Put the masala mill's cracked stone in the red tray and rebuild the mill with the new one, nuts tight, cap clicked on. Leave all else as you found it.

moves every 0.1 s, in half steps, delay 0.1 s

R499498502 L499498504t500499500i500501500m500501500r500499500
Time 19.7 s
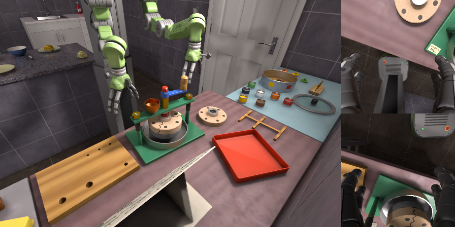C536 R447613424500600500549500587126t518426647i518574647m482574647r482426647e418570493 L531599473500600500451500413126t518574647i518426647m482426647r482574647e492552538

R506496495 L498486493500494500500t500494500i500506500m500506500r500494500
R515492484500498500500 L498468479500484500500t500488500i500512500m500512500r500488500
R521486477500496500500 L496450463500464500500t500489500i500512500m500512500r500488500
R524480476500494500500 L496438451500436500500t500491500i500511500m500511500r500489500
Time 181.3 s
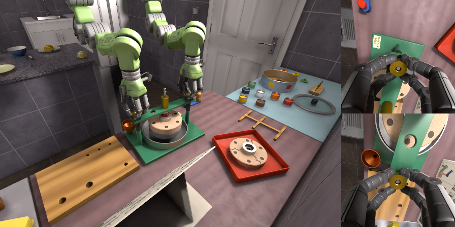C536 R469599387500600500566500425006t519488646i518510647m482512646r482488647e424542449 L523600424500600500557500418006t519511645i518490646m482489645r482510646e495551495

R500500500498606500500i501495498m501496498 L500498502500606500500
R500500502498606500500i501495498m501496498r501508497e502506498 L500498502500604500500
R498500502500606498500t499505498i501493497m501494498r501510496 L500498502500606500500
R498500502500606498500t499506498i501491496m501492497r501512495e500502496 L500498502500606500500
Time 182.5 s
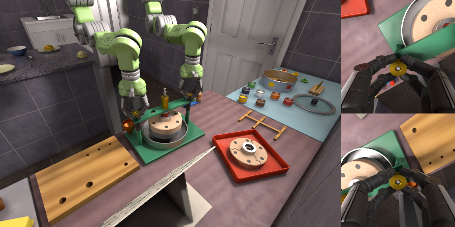C536 R469599387500600500401500487006t519489646i518510647m482512647r482489647e424543449 L523600424500600500400500498006t519511645i518490646m482489645r482510646e495542495

R498500502t500501500i501495498m501496499r501506498
Ri501496498m501497499r500505498
Rt500501500i501497499m501498499r500504499
R498500502500498500500t500501499i501498499m501498499r500503499 Li500511495r500489495
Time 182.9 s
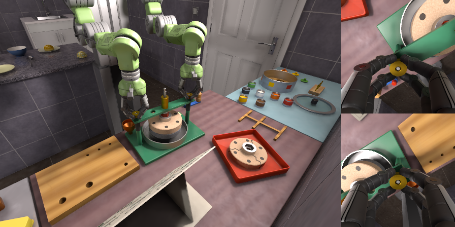C536 R469599387500600500401500487007t519488647i518511647m482512647r482488647e424543450 L523600424500600500400500498006t519511645i518490646m482489645r482510646e495542495

R498500500500494500500t500500499i500499500m500499500r500501500 L498498502500494500500t500498499i500506497m500505498r500494497
R498500500500488500500t500499500i500501500m500501500r500500499 L498498502500488500500t500504501i500497500m500497500r500503500
R498500502498486500500t500498500r500499500 L498498502500486500500t500509501i500491501m500491501r500510501
R498500502498480500500i500502500m500502500r500499500 L498498500500480500500t500509501i500490501m500491501r500510501
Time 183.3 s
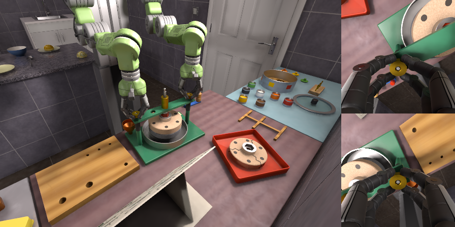C536 R469599387500600500402500482008t519488646i518512647m482513647r482487647e424543449 L523600424500600500400500492010t519513646i518488646m482487646r482512646e495542495

R500500500500446500500t500497500i500502500m500504500r500498500 L498498502500446500500t500508501i500490501m500491501r500511501
R500500500500408500500t500493501i500507500m500507501r500494500 L500500502500410500500t500502500i500495500m500496500r500504500
R498500502500392500500t500492501i500510500m500511501r500492500 L500500502500392500500i500499500m500499500
R498498502500388500500t500495500i500508499m500511500r500492499 L500500502500388498500r500499500
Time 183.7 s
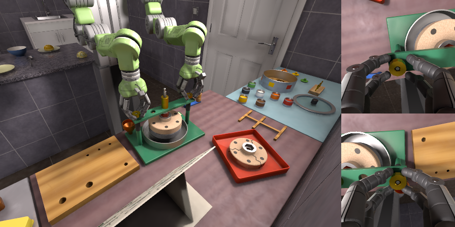C536 R469599387500600500429500430020t519481647i518518647m482518647r482482647e424545449 L523600423500600500421500438027t519521646i518478647m482479646r482522646e495545495

R500498502500388500500i500503500m500504500r500497500 L500498502500388500500
R500498502500388500500 L500498504500388500500
R500498504502388500500m500498500r500501500 L498498504500388500500
R498498504500388500500 L498498504500390500500
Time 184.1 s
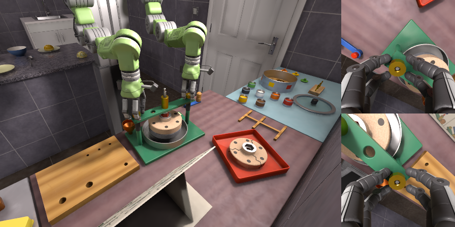C536 R469599386500600500504501400026t519479647i518521647m482522647r482478647e424549449 L523600423500600500493500400026t519521646i518479647m482479646r482521647e495549495

R498498502500390498500 L500498502500390500500
R500498502500390500500 L500500504500388500500
R500498502500388500500 L498500504500388500500
R500500504500388500500 L500498502500390500500
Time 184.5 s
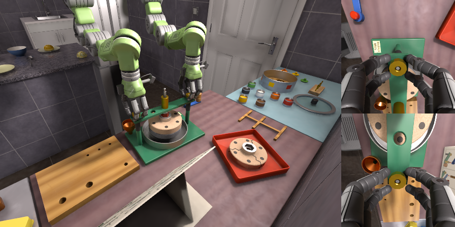C536 R469599386500600500569500428025t519479646i518521647m482521647r482479646e424551448 L523600424500600500561500421026t519521646i518479647m482479646r482521647e495552494

R498498504500388500500 L500498502500390500500
R500498504500388500500 L500498504500388500500
R500498502500390500500 L498498504500388500500
R498498502500390500500 L500498502500388500500
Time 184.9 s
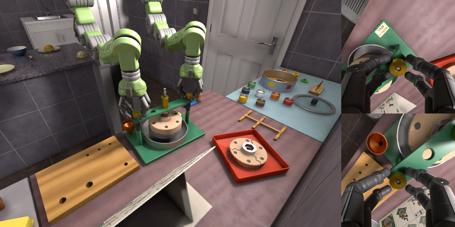C536 R469599386500600500599500513025t519479646i518521647m482521647r482479646e425555448 L523600424500600500600500502026t519521646i518479647m482479646r482521647e495556494

R498498502500388500500 L498498502500388500500
R500500502500388500500 L498498504500390500500
R500500504500388500500 L500498504500390500500
R500498504500390500500e504500500 L500500504500388500500
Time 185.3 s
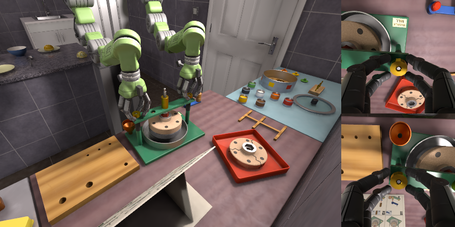C536 R469600386500600500565500576025t519479646i518521647m482521647r482479646e425558447 L523600423500600500573500568026t519521646i518479647m482479646r482521647e495558493

R500496504500390500500 L500498502500388500500
R498498504500388500500e502500498 L498498502500388500500e504500494
R498498502498388500500 L500496504498390500500
R498498502498388500500e502498500 L498498504498390500500
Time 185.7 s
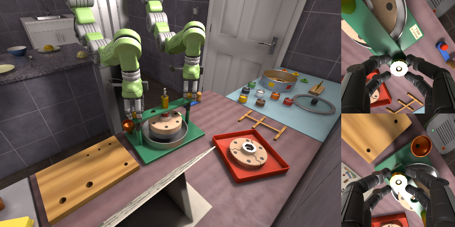C536 R469599386500600500477500597025t519479646i518521647m482521647r482479646e426559447 L523600423500600500488500599026t519521646i518479647m482479646r482521647e496560492

R500498502500388500500 L498500504500388500500
R500498504500390500500 L500498504500388500500
R500498502500390500500 L500498504500390500500
R500498504500396500500 L500498502500396500500
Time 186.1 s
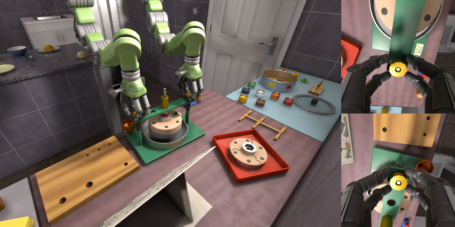C536 R469599386500600499413500549025t519479646i518521647m482521647r482479646e426561447 L523600423500600500419500558026t519521646i518479647m482479646r482521647e496562491

R498498504500434500500 L498498502498434500500
hold
hold
hold
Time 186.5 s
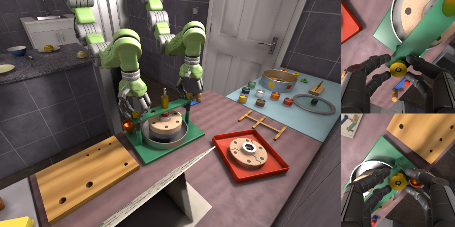C536 R469599386500600499402500521025t519479646i518521647m482521647r482479646e426562447 L523600423500600500405500532026t519521646i518479647m482479646r482521647e496563491

R500498502500500500500
hold
R500498502500504500500t500505500i500495500m500494500r500505500 L500498504500502500500t500495500i500506500m500505500r500495500
R500498504502510498500t500510500m500489500r500510500 L500498504502508500500t500489500i500511500m500511500r500490500
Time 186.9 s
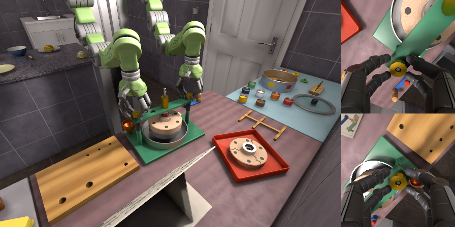C536 R469599386500600500402500522025t519479646i518521647m482521647r482479646e426562446 L523600423500600500405500533026t519521646i518479647m482479646r482521647e496563491

R498498504502512498500t500505500i500495500m500495500r500510500 L500498506502512500500t500497500i500505499m500505499r500495499
R498500504500514500500t500505500i500495500m500494500r500505500 L498496504500514500500t500499500i500501500m500501500r500499500
R500498502498514500500t500503500i500495500m500500499r500500499 L498496504500514500500t500497500i500503500m500499500r500499500
R500498502500514500500t500502499i500497498m500495498r500504498 L500498504500514500500t500496499i500505499m500505499r500495499
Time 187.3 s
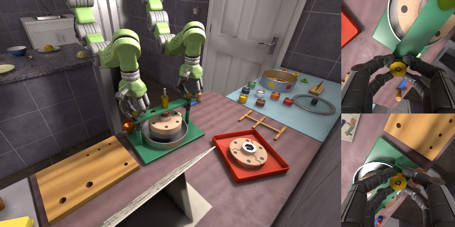C536 R469599386501600500405501532010t519488647i518514647m482515647r482486647e426561446 L523600424500600501409500542013t519514646i518486647m482484647r482516647e496562491

R500498502500536500500t500504498i500494497m500490496r500509497 L500498504500536500500t500493497i500510496m500511496r500490496
R500498502500574500500i500494497 L500498504500574500500i500509496r500490496
R500498502500600500500t500505498i500493497m500489496r500510497 L498498504500600500500
R498498504500610500500i500492497m500488495r500510496 L498496504500610500500m500508497
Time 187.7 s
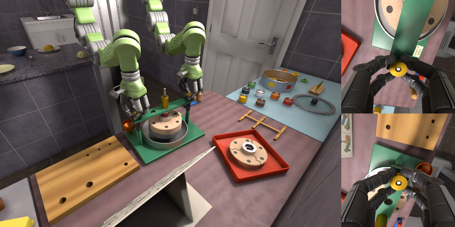C536 R469600386501600500431500572006t519490646i518512645m482514647r482489646e425559447 L523600424501600501439500579006t519511645i518489646m482488646r482513646e496562492

R500496504498612502500t500505498i500491497m500486495r500511496 L500496504500612502500t499495498i500509496m500510496r500490496
R500496502498610502500t500506497i500490496m500485494r500512495 L500496504500610502500t499494498i500510496m500511496r500489496
R500496502500610500500 L500496504500610500500i500511496
R500496502500610500500 L500496504498610500500m500511496
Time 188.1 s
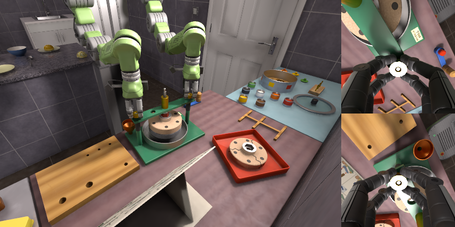C536 R469600386500600500506500600004t519491645i518511645m482513646r482490646e425554448 L523600424500600501517499598006t519511645i518489645m482488646r482512646e496560492

R500496502500610500500 L500496502500610500500
R500496502498610500500 L500496502500610500500
R500496502498610500500 L500496504500610500500t500493497
R502496502500610500500 L500496504500610500500
